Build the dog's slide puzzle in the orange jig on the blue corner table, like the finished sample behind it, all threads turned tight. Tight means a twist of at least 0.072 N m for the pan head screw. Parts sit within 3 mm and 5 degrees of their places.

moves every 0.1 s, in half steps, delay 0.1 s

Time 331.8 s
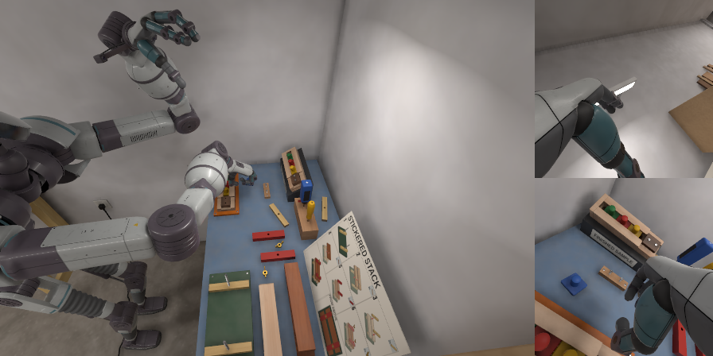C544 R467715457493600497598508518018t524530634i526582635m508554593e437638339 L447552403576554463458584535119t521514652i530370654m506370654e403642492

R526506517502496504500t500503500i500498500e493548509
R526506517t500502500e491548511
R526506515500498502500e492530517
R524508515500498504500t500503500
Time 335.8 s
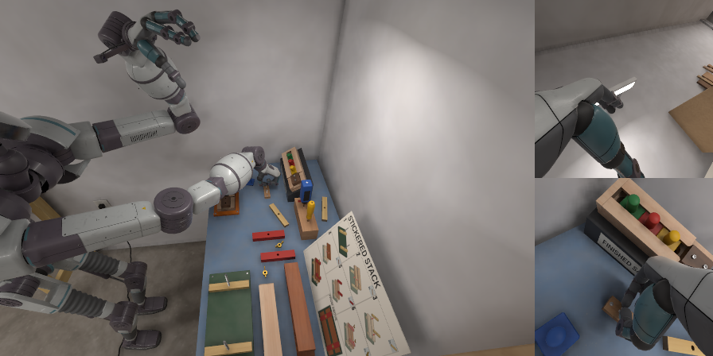C544 R495734473480598494594521528000t524545634i528567636m508554591e423655370 L448552403576554463458584535119t521514652i530370654m506370654e403642492

R500498500m500500496
R500488500m500500496
R498474500m500500496
R494456497500500502500m500500496
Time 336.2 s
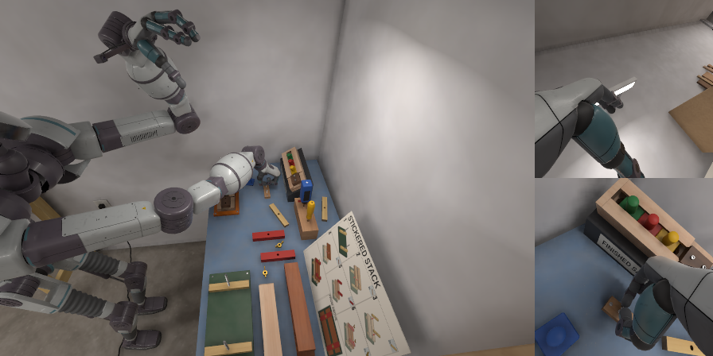C544 R495731473480598495594521528000t524545634i528567636m508554586e423654370 L448552403576554463458584535119t521514652i530370654m506370654e403642492

R485446492
R460448477502502504500m500500497e537474438
R434458464501500506500m500501497
R419470453501500508500
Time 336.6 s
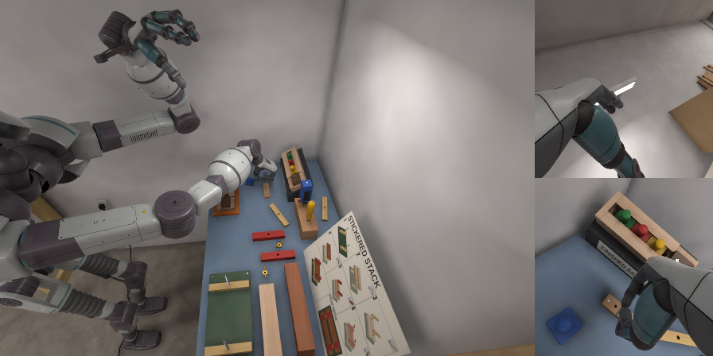C544 R487721469478598495594522527000t524545634i528567636m508554582e430650358 L447552403576553462458584535119t521514652i530370654m506370654e402642492

R411484452501500510500
R409496451501500510500e523508418
R407502453501500512500e518508426
R407504451501500512500e514510431
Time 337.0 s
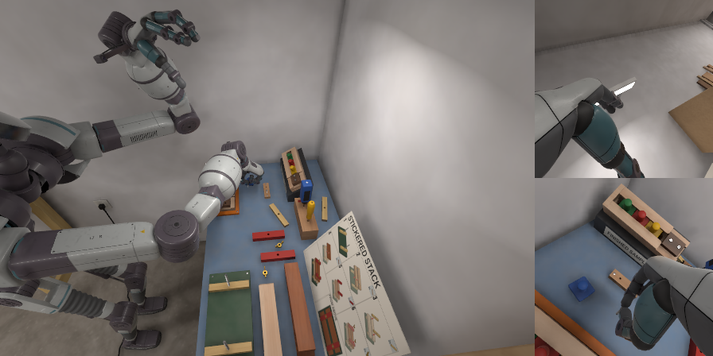C544 R469719460474596497593526528000t524545634i528567636m508555581e435651340 L448552403576554463458584535119t521514652i530370654m506370654e403642492

R407504451501500512500e509516435
R411506452501500510500e507518440
R416512456501500510500e504520450
R437518469e500518464
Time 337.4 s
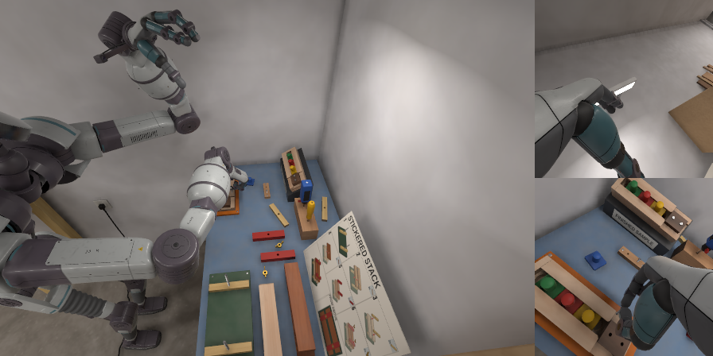C544 R450720450468595499591531528000t524545634i528567636m508555581e437654327 L447552403576554463458584535119t521514652i530370654m506370654e403642492

R458522479499500506500e498516480
R479518490
R492508497
hold
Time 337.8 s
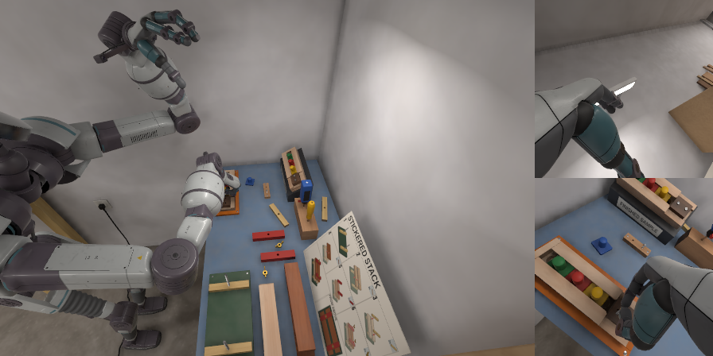C544 R445723447466594499590533528000t524545634i528567636m508555581e437657324 L448552403576554463458584535119t521514652i530370654m506370654e403642492

R500500500500500502500
hold
R500500500500500500500
R500500500501500494500
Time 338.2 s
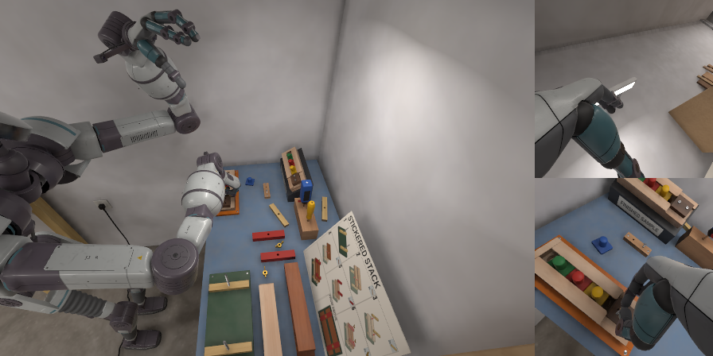C544 R445723447466594499590533528000t524545634i528567636m508555581e437657324 L447552403576554463458584535119t521514652i530370654m506370654e403642492

R500500500501500488500
R500500500502500484500
R500500500502500482500
R498500500502500482500
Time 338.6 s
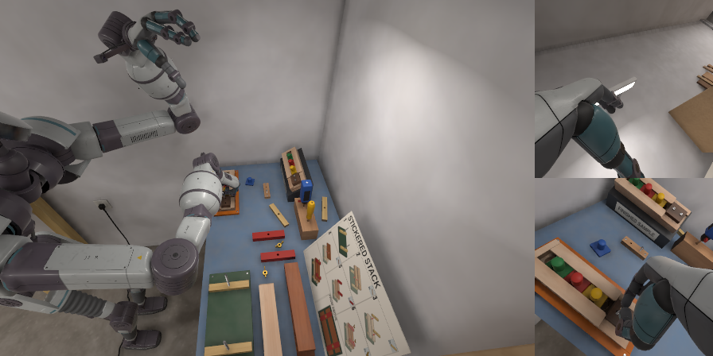C544 R445723447475597500593524528000t524545634i528567636m508555581e437656324 L447552403576554463458584535119t521514652i530370654m506370654e403642492

R500502500502500482500
R500500500502500484500
R500500500502500486500
R498500500
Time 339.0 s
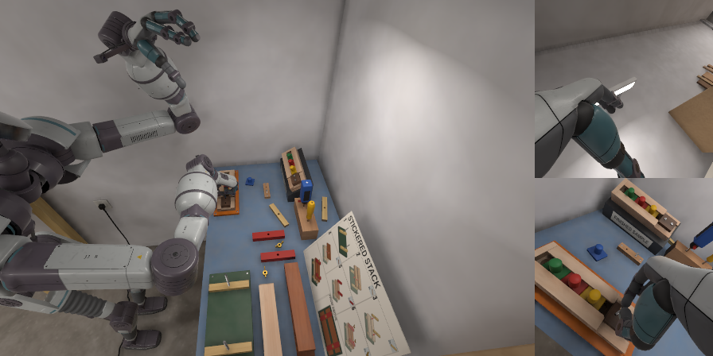C544 R445723447486599501595513528000t524545634i528567636m508555581e437655324 L448552403576554463458584535119t521514652i530370654m506370654e403642492

hold
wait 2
R502502500
R502504498
R500506498e500494500
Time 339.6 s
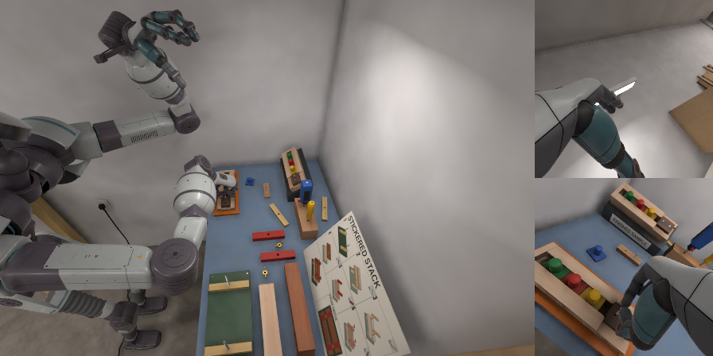C544 R445723447487599501595512528000t524545634i528567636m508555581e437656324 L448552403576554463458584535119t521514652i530370654m506370654e403642492

R500506500e500494502
R500504500500500498500e500498502
R500508500
hold
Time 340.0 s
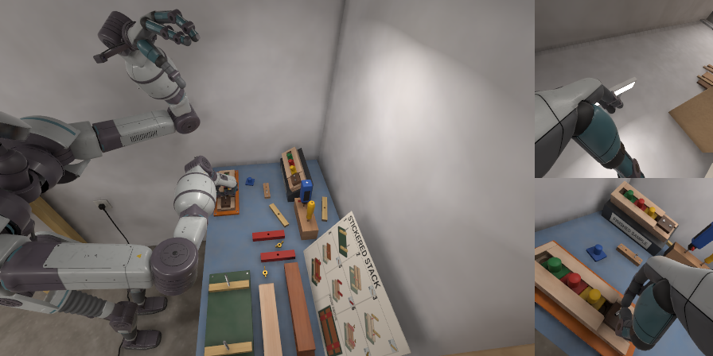C544 R445724447488599501595511528000t524545634i528567636m508555581e437655324 L447552403576554463458584535119t521514652i530370654m506370654e402642492

hold
hold
R498508500
R498514500
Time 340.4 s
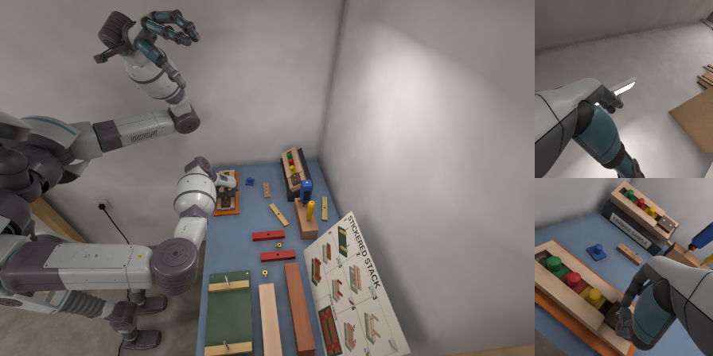C544 R446725447488599501595511528000t524545634i528567636m508555581e437656324 L448552403576554463458584535119t521514652i530370654m506370654e403642492

hold
R500504500
hold
R500500500
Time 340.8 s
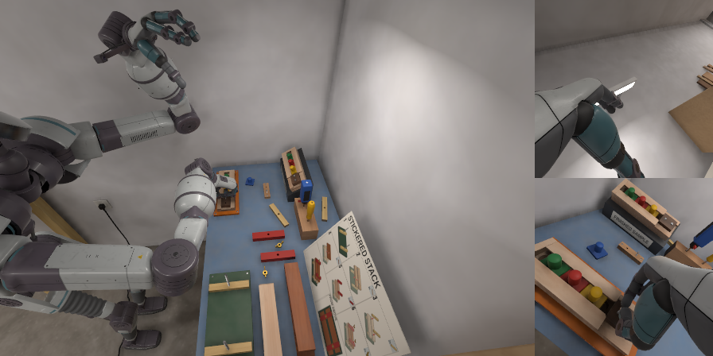C544 R445727447488599501595511528000t524545634i528567636m508555581e437657324 L448552403576554463458584535119t521514652i530370654m506370654e403642492

Ri500498499
Rt500501500i500499500
Rt500499500i500501500
hold
Rt500498500i500502500
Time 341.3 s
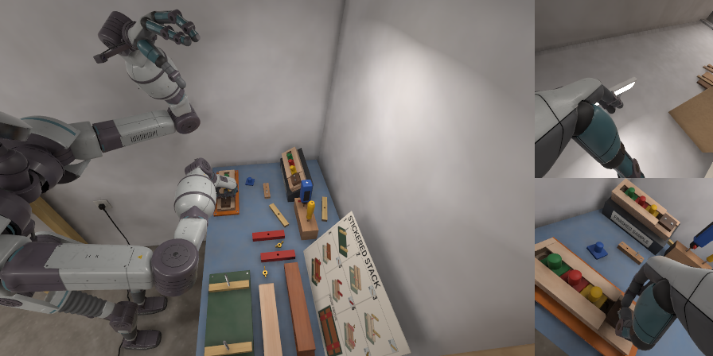C544 R445727447488599501595511528000t524544634i528567636m508555581e437657324 L448552403576554463458584535119t521514652i530370654m506370654e403642492

Rt500496500i499506500m500499504
Rt500494500i499509500m500500507
Rt500492500i498510500m500500508
Rt500495500i499507500m500500507
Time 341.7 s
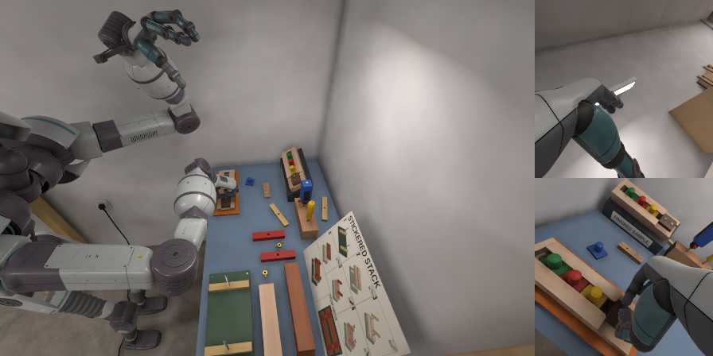C544 R445727447488599501595511528004t524540634i527574636m508554586e437657324 L448552403576554463458584535119t521514652i530370654m506370654e403642492

Rm500500505
R500496500t500501500
R504484500m500500502
R514470504
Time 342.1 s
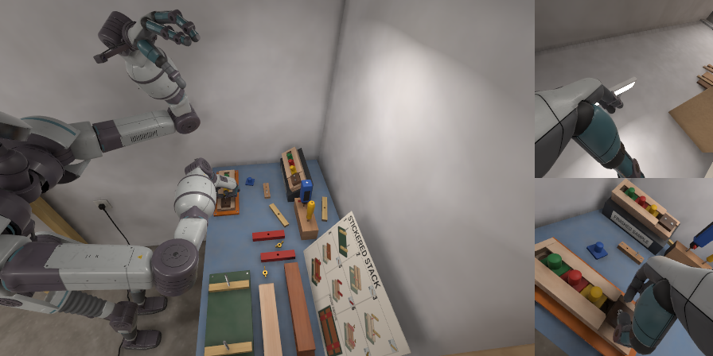C544 R445726447488599501595511528010t524536634i526580636m508554592e437656324 L448552403576554463458584535119t521514652i530370654m506370654e403642492

R543468513498500502500e505476513
R572474522496500504500e503474525
R593484531495500506500e500480536
R599494533497500506500e497486542
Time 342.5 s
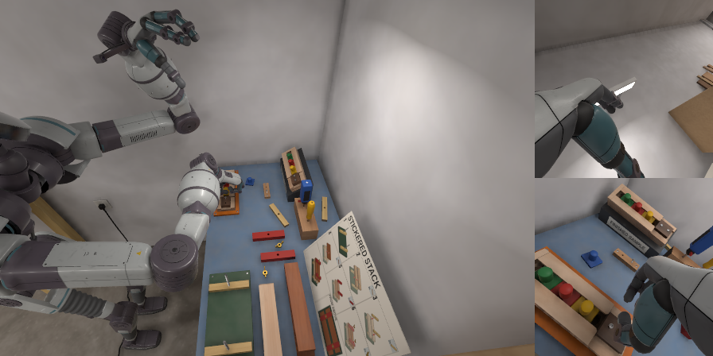C544 R456720450486599499595513528009t524537634i526580636m508554593e437651328 L447552402576554463458584535119t521514652i530370654m506370654e403642492

R601500532498500504500e495490548
R601498532498500504500e492492553
R601500532498500504500e489496561
R599508531498500502500e484500569
